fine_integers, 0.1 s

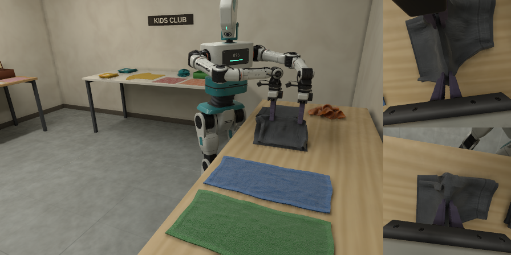R 492 16 915, 0 0 -100, -62 79 0, 10. L 611 109 915, 0 0 -100, -62 78 0, 12. Base. Camera 1590 -1036 1436, -84 41 -36, 45 89 -3
49243,1600,91522,10271,-29671,-15,1001,61135,10910,91528,10304,-29639,61,1172,0,0,0

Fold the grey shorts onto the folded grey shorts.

49243,1601,93022,10267,-29673,-5,601,61135,10909,93028,10303,-29643,61,655,2,-1,5
